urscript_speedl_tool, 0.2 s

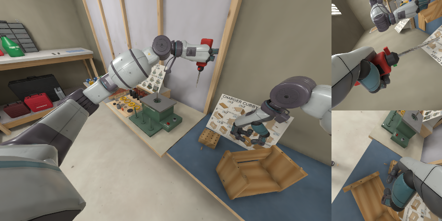R 367 403 311, 31 91 -27, -56 40 72, 7, tips 24 39 133, 27 78 135, 9 54 92. L 229 101 593, 80 10 60, -61 11 79, 0, tips 13 -56 140, 27 -38 131, 8 -44 97. Base. Head 33 36. Camera 1449, 0 59 81, 100 0 0

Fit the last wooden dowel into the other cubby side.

speedl(in_tool([0.040, 0.023, -0.025, 0.26, -0.17, -0.65]), a=5) # right
rq_move(241) # right
set_thumb([0.000, 0.000, 0.000]) # right
set_index([0.000, 0.000, 0.000]) # right
set_middle([0.000, 0.000, 0.000]) # right
speedl(in_tool([0.000, 0.000, 0.000, 0.00, 0.00, 0.00]), a=5) # left
rq_move(255) # left
set_thumb([0.000, 0.000, 0.000]) # left
set_index([0.000, 0.000, 0.000]) # left
set_middle([0.000, 0.000, 0.000]) # left
set_base([0.000, 0.000, 0.00])
set_head([0.00, 0.00])
